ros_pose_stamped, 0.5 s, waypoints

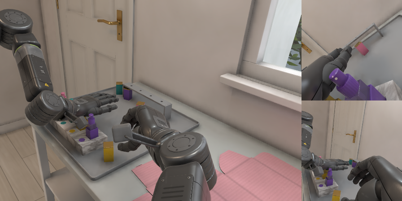R 428 -185 159, -8 71 -70, 66 57 50, 36, tips 15 21 124, 21 72 125, 4 72 125, -12 73 122, -28 75 109. L 515 71 32, 41 16 -90, -87 -21 -44, 30, tips 55 -104 74, 27 -143 97, 5 -154 102, -17 -144 97, -40 -123 85. Base. Camera 149 -551 472, 62 65 -44, 74 -68 5
right_pose: {position: {x: 0.4283, y: -0.1848, z: 0.1590}, orientation: {x: -0.309, y: -0.869, z: -0.348, w: 0.172}}
right_gripper: {position: 0.0365}
right_thumb: {thumb_x: 0.0150, thumb_y: 0.0209, thumb_z: 0.1245}
right_index: {index_x: 0.0210, index_y: 0.0724, index_z: 0.1254}
right_middle: {middle_x: 0.0041, middle_y: 0.0723, middle_z: 0.1254}
right_ring: {ring_x: -0.0124, ring_y: 0.0730, ring_z: 0.1217}
right_little: {little_x: -0.0276, little_y: 0.0748, little_z: 0.1094}
left_pose: {position: {x: 0.5150, y: 0.0707, z: 0.0315}, orientation: {x: -0.768, y: 0.599, z: -0.119, w: 0.193}}
left_gripper: {position: 0.0299}
left_thumb: {thumb_x: 0.0552, thumb_y: -0.1036, thumb_z: 0.0741}
left_index: {index_x: 0.0268, index_y: -0.1434, index_z: 0.0969}
left_middle: {middle_x: 0.0047, middle_y: -0.1537, middle_z: 0.1020}
left_ring: {ring_x: -0.0173, ring_y: -0.1445, ring_z: 0.0972}
left_little: {little_x: -0.0402, little_y: -0.1232, little_z: 0.0848}
base: {forward: 0.0000, left: 0.0000, turn_left: 0.000}

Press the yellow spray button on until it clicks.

right_pose: {position: {x: 0.4314, y: -0.1850, z: 0.1580}, orientation: {x: -0.309, y: -0.868, z: -0.347, w: 0.173}}
right_gripper: {position: 0.0366}
right_thumb: {thumb_x: 0.0151, thumb_y: 0.0205, thumb_z: 0.1245}
right_index: {index_x: 0.0209, index_y: 0.0719, index_z: 0.1257}
right_ring: {ring_x: -0.0125, ring_y: 0.0729, ring_z: 0.1218}
right_little: {little_x: -0.0275, little_y: 0.0751, little_z: 0.1094}
left_pose: {position: {x: 0.5175, y: 0.0832, z: 0.0531}, orientation: {x: -0.766, y: 0.595, z: -0.123, w: 0.211}}
left_gripper: {position: 0.0296}
left_thumb: {thumb_x: 0.0552, thumb_y: -0.1036, thumb_z: 0.0742}
left_index: {index_x: 0.0270, index_y: -0.1429, index_z: 0.0967}
left_middle: {middle_x: 0.0048, middle_y: -0.1535, middle_z: 0.1021}
left_ring: {ring_x: -0.0173, ring_y: -0.1445, ring_z: 0.0971}
left_little: {little_x: -0.0403, little_y: -0.1230, little_z: 0.0845}
base: {forward: 0.0000, left: -0.0001, turn_left: 0.000}
